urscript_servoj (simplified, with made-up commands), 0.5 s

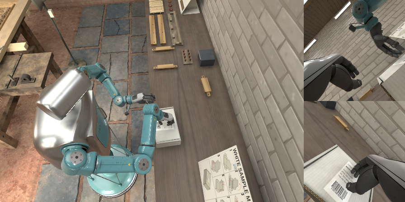R joints 65 9 -68 93 31 -97 70, 500 5 944, -14 0 -99, 99 -3 -14, 28, tips 15 26 124, 21 72 127, 4 68 125. L joints 19 51 -66 122 -76 -63 107, 453 177 963, 88 -11 -45, -45 5 -89, 15, tips 15 -32 124, 21 -61 126, 4 -62 126. Torso joints 336. Base. Camera 389 -546 2058, 5 55 -83, 98 -17 -6
right: servoj([1.1380, 0.1540, -1.1852, 1.6164, 0.5449, -1.6943, 1.2159])
right: rq_move(179)
right: set_thumb([0.015, 0.026, 0.124])
right: set_index([0.021, 0.072, 0.127])
right: set_middle([0.004, 0.068, 0.125])
left: servoj([0.3302, 0.8930, -1.1584, 2.1378, -1.3224, -1.1002, 1.8750])
left: rq_move(215)
left: set_thumb([0.015, -0.032, 0.124])
left: set_index([0.021, -0.061, 0.126])
left: set_middle([0.004, -0.062, 0.126])
set_torso([0.336])
set_base([0.000, 0.000, 0.0000])

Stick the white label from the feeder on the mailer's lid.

right: servoj([1.0917, 0.1812, -1.2368, 1.7166, 0.4412, -1.6966, 1.2886])
right: rq_move(185)
right: set_index([0.021, 0.068, 0.126])
left: servoj([0.3284, 0.9003, -1.1539, 2.1386, -1.3213, -1.0991, 1.8814])
left: rq_move(216)
set_base([0.000, 0.000, -0.0001])
